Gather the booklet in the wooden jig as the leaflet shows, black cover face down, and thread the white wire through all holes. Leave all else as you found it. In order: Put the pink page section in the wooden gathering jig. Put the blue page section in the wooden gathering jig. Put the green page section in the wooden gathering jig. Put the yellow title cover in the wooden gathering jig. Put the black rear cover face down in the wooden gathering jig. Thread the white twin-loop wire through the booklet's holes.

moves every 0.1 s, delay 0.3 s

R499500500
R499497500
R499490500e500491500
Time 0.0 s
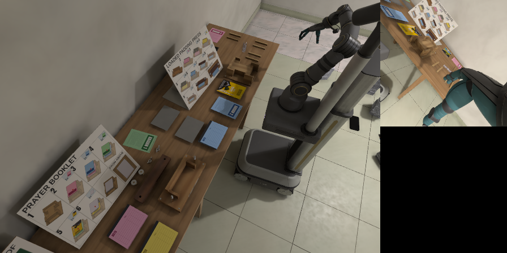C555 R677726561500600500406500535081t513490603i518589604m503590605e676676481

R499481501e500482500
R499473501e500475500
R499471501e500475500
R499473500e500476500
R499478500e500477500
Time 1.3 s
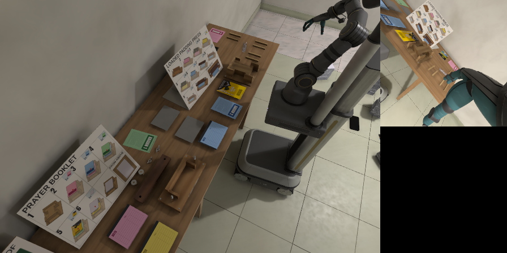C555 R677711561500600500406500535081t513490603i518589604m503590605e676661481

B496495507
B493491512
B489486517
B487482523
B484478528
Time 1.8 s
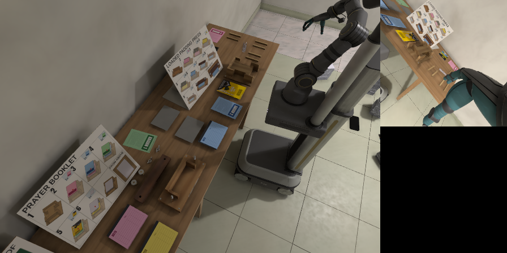C555 R676710562500600500406500534081t513490603i518589604m503590605e677661482

B482475533
B479471537
B476467542
B474464546
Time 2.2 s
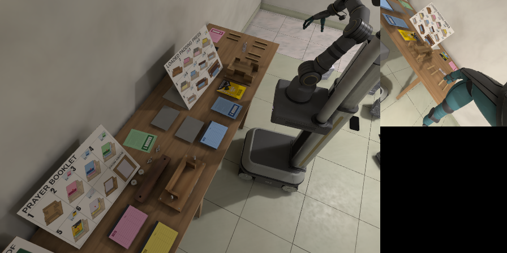C555 R678710566500600500404500529081t513490603i518589604m503590605e684661488

B472460551
R499500501 B470457555
B468454558
B466451562
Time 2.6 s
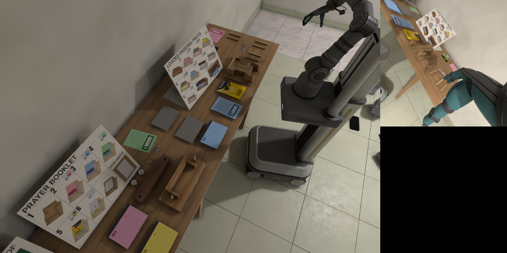C555 R681710579500600500401500517081t513490603i518589604m503590605e696661500

B464448565
B463446568
B462444571
B461442573
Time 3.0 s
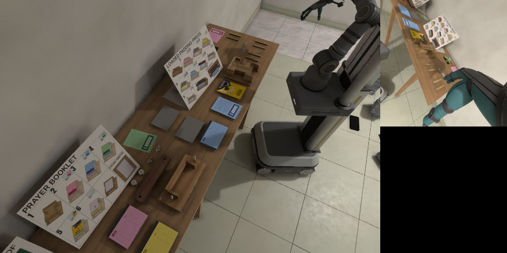C555 R682710594500600500400500500081t513490603i518589604m503590605e710661520

B460440575
B459439577
B458438579
B458436580
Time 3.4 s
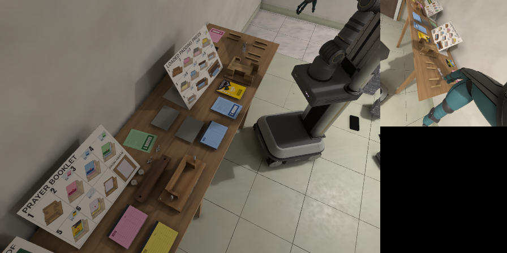C555 R679710614500600500402500479081t513490603i518589604m503590605e722661546

B457436580
B457436580
B457436580
B458436580
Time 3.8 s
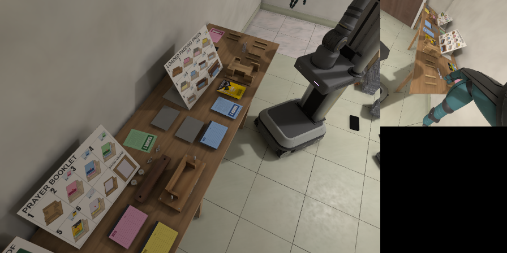C555 R672710634500600500410500457081t513490603i518589604m503590605e728661578

B458436580
B458437579
B459438577
B460440575
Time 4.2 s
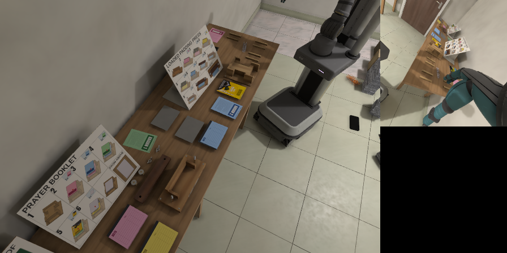C555 R659710653500600500422500437081t513490603i518589604m503590605e728661612

B461442573
B462444571
B463446569
B464448566
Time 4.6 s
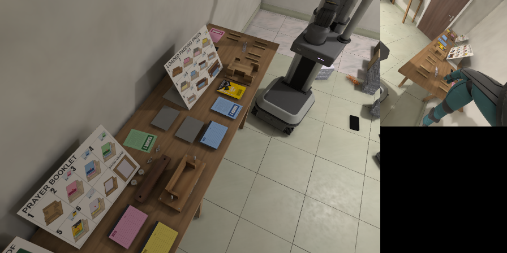C555 R643710667500600500439500421081t513490603i518589604m503590605e719661643

B466451562
B468454559
B470457555
B472460551
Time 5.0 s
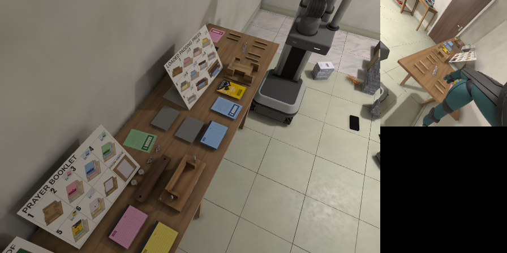C555 R629710676500600500454500411081t513490603i518589604m503590605e706661668

B474463547
B476466542
B479470538
B481475533
